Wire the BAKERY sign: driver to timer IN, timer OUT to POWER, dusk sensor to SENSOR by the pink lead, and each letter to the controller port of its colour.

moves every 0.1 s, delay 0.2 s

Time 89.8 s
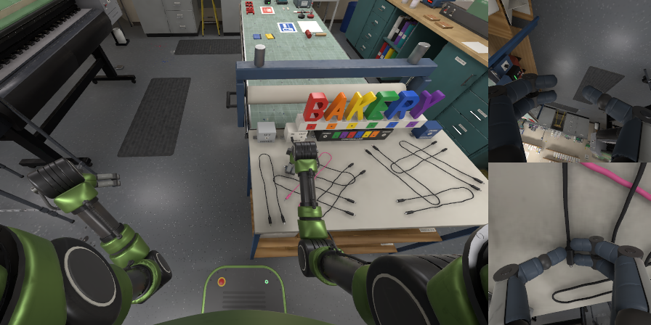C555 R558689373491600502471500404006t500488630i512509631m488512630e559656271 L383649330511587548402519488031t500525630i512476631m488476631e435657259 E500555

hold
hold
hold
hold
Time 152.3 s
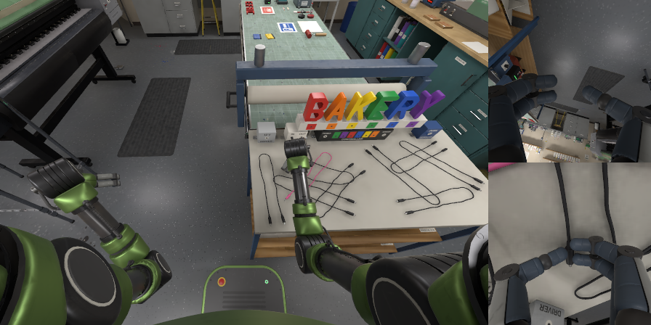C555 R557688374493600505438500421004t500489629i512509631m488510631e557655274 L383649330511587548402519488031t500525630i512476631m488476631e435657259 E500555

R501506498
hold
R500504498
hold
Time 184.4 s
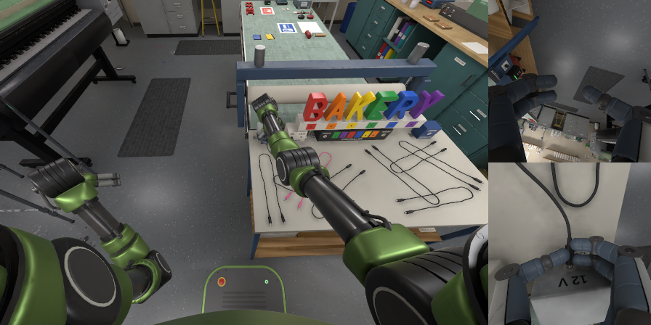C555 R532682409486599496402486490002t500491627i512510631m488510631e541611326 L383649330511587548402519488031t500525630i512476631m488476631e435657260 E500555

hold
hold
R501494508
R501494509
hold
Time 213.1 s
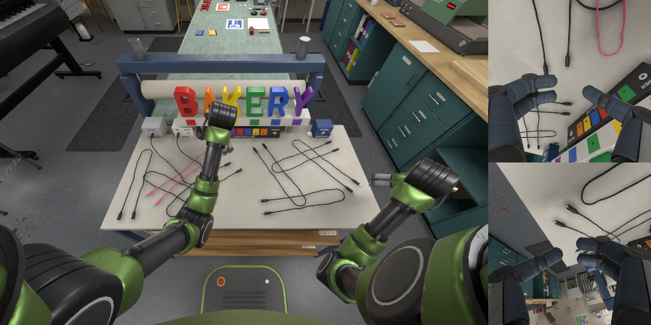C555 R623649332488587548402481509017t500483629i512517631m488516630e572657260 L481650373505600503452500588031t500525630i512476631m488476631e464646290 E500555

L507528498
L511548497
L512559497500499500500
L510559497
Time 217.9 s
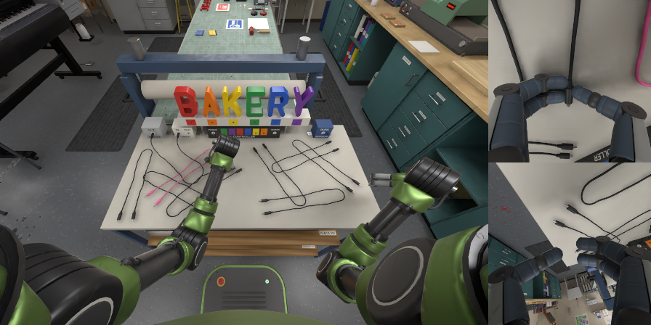C555 R623649332488587548402481509017t500483629i512517631m488516630e572657261 L482682372506600503450500587005t500511628i512490630m488488631e460653277 E500555

L499497499
Lm500503498
hold
hold
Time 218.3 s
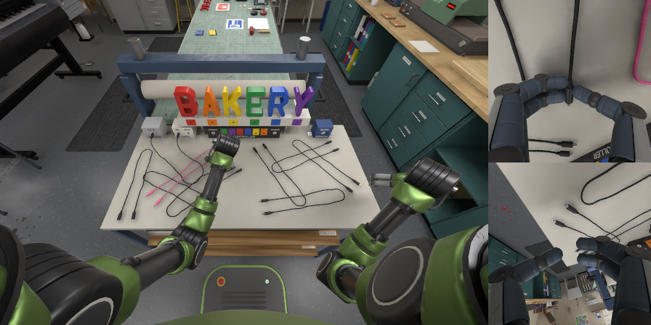C555 R623648332488587548402481509017t500483629i512517631m488516630e572657260 L482681372506600503450500587006t500512628i512490630m488488631e460653277 E500555

Lt500492495i500506497m500507496
Lt500485490i500511494m500513493
Lt500480484i500516490m500518489
Li500516490
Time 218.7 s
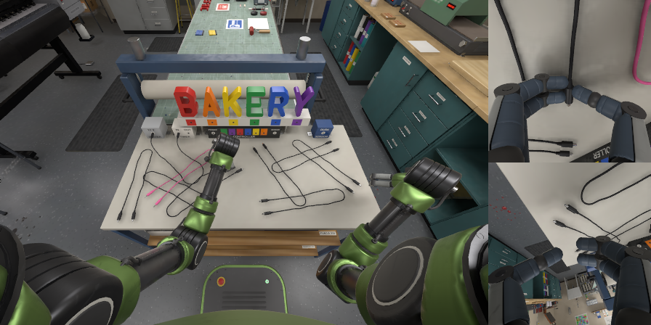C555 R623648332488587548402481509017t500483629i512517631m488516630e572657260 L482681372506600503450500587004t500511628i512490630m488489630e460653277 E500555

hold
Lt500484488
hold
Lt500483487m500518489
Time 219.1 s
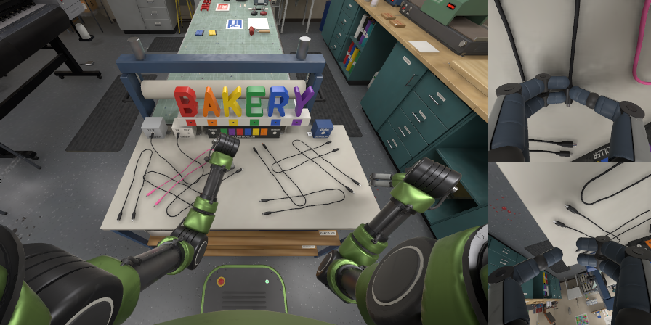C555 R623648332488587548402481509017t500483629i512517631m488516630e572657260 L482681372506600503450500587001t500508626i512491630m488489630e460653277 E500555

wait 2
L500496499
L500492499
L499487499
L498483500500499500500
L492477501500495500500
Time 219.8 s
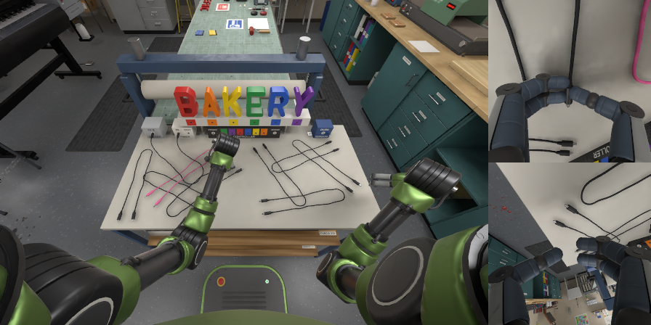C555 R623648332488587548402481509017t500483629i512517631m488516630e572657260 L482681372506600503450500587001t500508626i512491630m488489630e460653278 E500555

L483472505499488500500
L465472510498478499500
L448475516496469499500
L435481521496464498500
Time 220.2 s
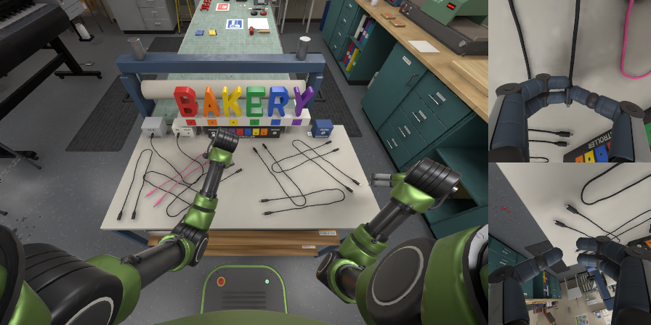C555 R623648332488587548402481509017t500483629i512517631m488516630e572657260 L481674372506600503446500584001t500508626i512491630m488489630e461652280 E500555

L429488524495461499500
L427494527495461499500
L427499529495461499500
L430504532496462499500
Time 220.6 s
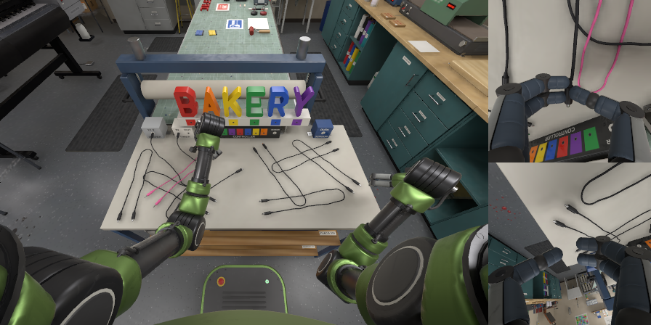C555 R623649332488587548402481509017t500483629i512517631m488516630e572657260 L463668378507600501420505560001t500508626i512491630m488489630e458647290 E500555

L436509534496463499500
L450513533497470500500
L466514528498479500500
L482511518499488500500
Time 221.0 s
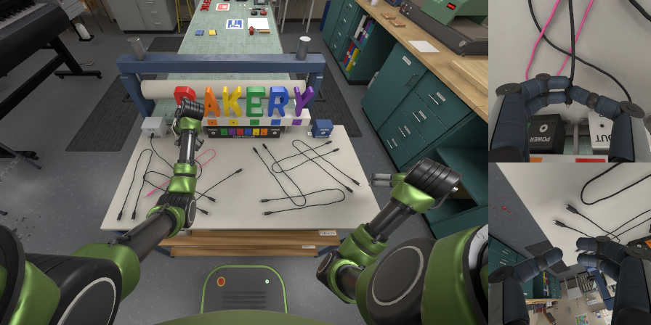C555 R623648331488587548402481509017t500483629i512517631m488516630e572657260 L441669388509600499403509522001t500508626i512491630m488489630e451639303 E500555

hold
hold
hold
L500500499501500501500
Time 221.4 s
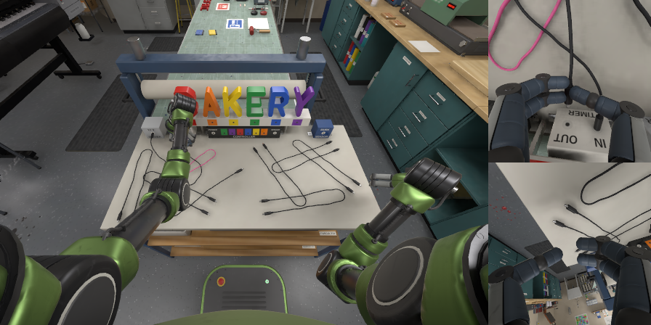C555 R623648331488587548402481509017t500483629i512517631m488516630e573657260 L433673395509600498400509503001t500508626i512491630m488489630e447632310 E500555

hold
hold
hold
hold
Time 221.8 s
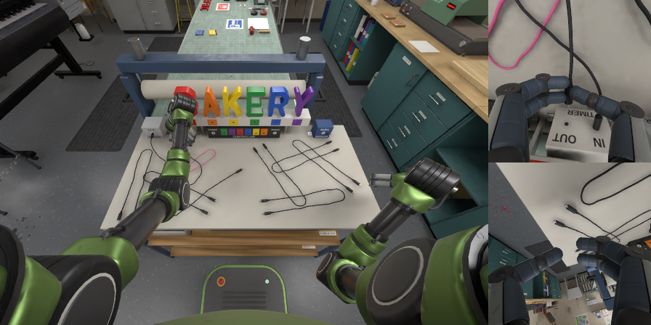C555 R623648331488587548402481509017t500483629i512517631m488516630e573657260 L433673396508600499400508502001t500508626i512491630m488489630e447632311 E500555

L499499499
hold
L499500506501500500500
L500501514504500499500
L500501520505500499500
L500502522506500500500
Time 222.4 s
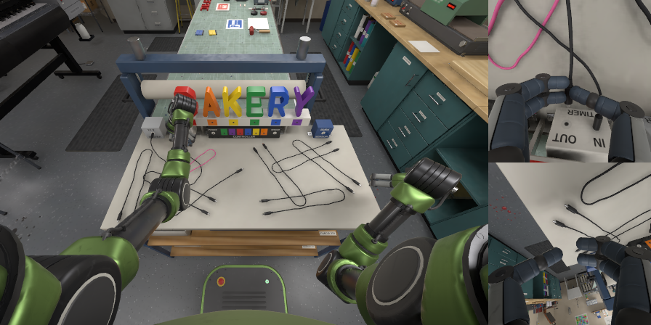C555 R623648331488587548402481509017t500483629i512517631m488516630e573657260 L432673396508600499400508502001t500508626i512491630m488489630e447632311 E500555

L500500520
L500500516
L500499512
L500499509
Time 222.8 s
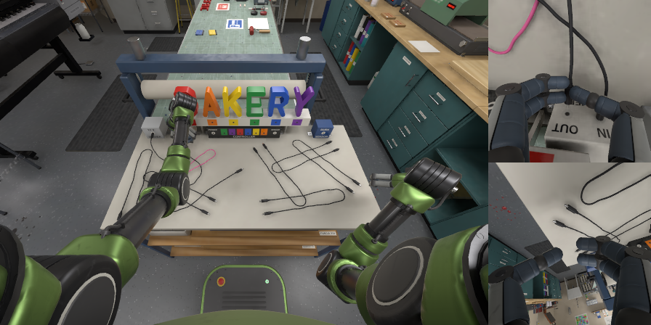C555 R623648331488587548402481509017t500483629i512517631m488516630e573657260 L432674403508600504400508503001t500508626i512491630m488489630e447628314 E500555

L500499508
L500498508
L500498508
L500497508
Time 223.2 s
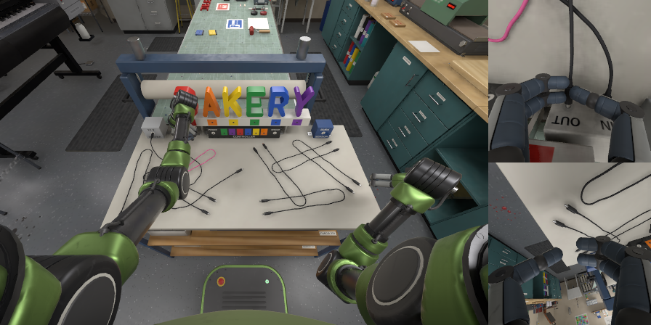C555 R623648331488587548402481509017t500483629i512517631m488516630e572657260 L433674407508600505400508503001t500508626i512491630m488489630e447625317 E500555

L500497508
hold
hold
hold
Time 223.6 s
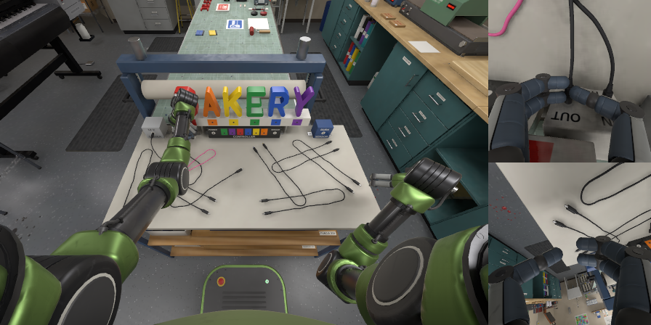C555 R623648332488587548402481509017t500483629i512517631m488516630e573657261 L433674409508600505400508503001t500508626i512491630m488489631e447622319 E500555

hold
L500498501
L500499499t500483487
L500499498t500488492i500511493m500513492
Lt500500499i500501498m500502497
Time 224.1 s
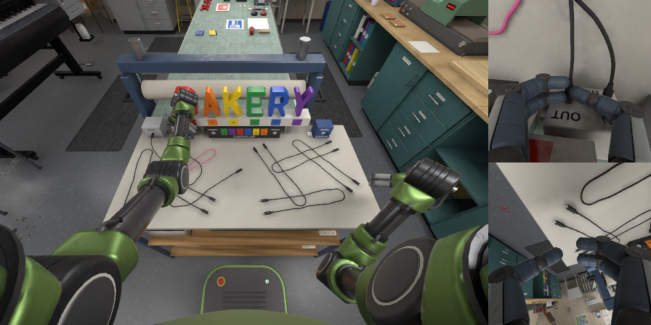C555 R623648332488587548402481509017t500483629i512517631m488516630e573657261 L432674409508600505400508503001t500508626i512491630m488489631e447622320 E500555

Lt500508503i500493501m500495500
Lt500510504i500492501m500494500
Lt500510504m500493501
Lt500505502m500497501
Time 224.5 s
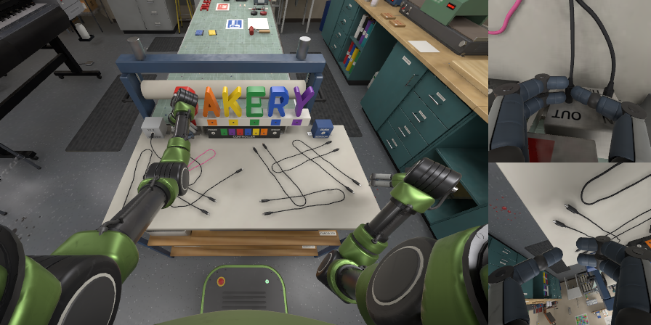C555 R623648331488587548402481509017t500483629i512517631m488516630e572657260 L432674409508600506400508503007t500512627i512489630m488488630e447623318 E500555

Lt500501500i500499500m500499500
Lt500499500
hold
Lt500499500
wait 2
L499490495
L501481490500501500500t500504500i500496500m500496500
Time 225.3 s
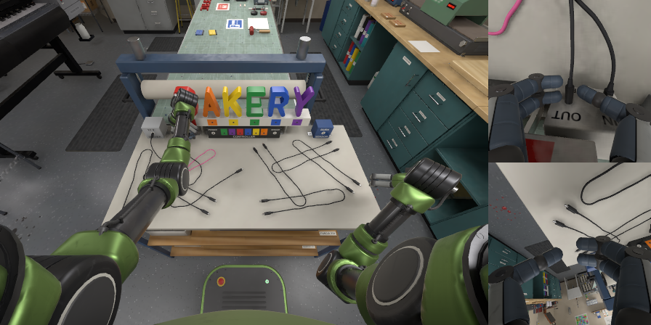C555 R623648331488587548402481509017t500483629i512517631m488516630e572657260 L433674408508600505400508503017t500518630i512483631m488483631e447623318 E500555

L513476478501507500500t500507500i500493500m500493500
L528477467501515501500i500493500
L544483457501522501500
L555488453501525502500
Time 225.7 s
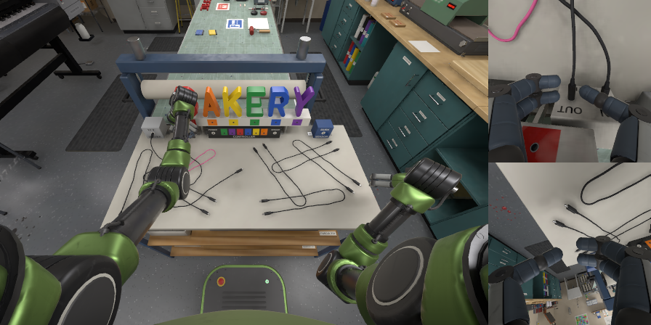C555 R623648331488587548402481509017t500483629i512517631m488516630e573657260 L434669405508599506401508506026t500522630i512479631m488479631e448625316 E500555

L562494451501526502500
L564498452501527502500
L565501453501527502500
L565503454500527502500
